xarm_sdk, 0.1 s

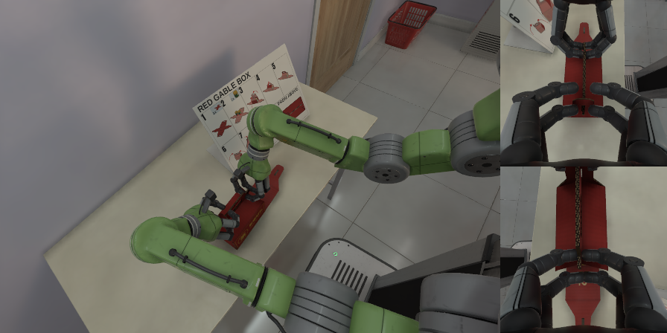R 488 48 106, 1 47 -88, 100 -1 0, 0, tips 19 -11 130, 18 4 129, -18 5 129, -18 -5 129. L 485 147 154, -1 -59 -81, -100 2 0, 14, tips 19 15 130, 18 -15 130, -18 -15 130, -18 15 130. Base. Camera 242 263 791, 37 -37 -85, -81 -57 -10
right.set_servo_cartesian([487.6, 48.4, 105.7, 179.9, -28.1, 89.6])
right.set_gripper_position(0)
right.move_thumb(18.9, -10.9, 130.4)
right.move_index(18.4, 4.1, 128.9)
right.move_middle(-18.4, 5.0, 129.3)
right.move_ring(-18.4, -5.2, 129.0)
left.set_servo_cartesian([485.5, 147.4, 153.7, -180.0, -35.9, -91.5])
left.set_gripper_position(94)
left.move_thumb(18.7, 15.4, 130.5)
left.move_index(18.4, -14.5, 130.4)
left.move_middle(-18.4, -14.8, 130.2)
left.move_ring(-18.4, 14.9, 130.3)
base.move(0.0, 0.0, 0.0)

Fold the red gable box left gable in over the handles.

right.set_servo_cartesian([487.1, 49.1, 102.5, 179.9, -28.1, 89.5])
right.move_index(18.4, 3.1, 127.9)
right.move_middle(-18.4, 4.0, 128.8)
right.move_ring(-18.4, -4.2, 128.5)
left.set_servo_cartesian([485.3, 146.8, 153.2, -179.9, -36.0, -91.6])
left.set_gripper_position(95)
left.move_thumb(18.7, 14.8, 130.2)
left.move_index(18.4, -14.8, 130.6)
left.move_middle(-18.4, -15.0, 130.5)
left.move_ring(-18.4, 15.1, 130.5)
base.move(0.1, -0.1, 0.0)
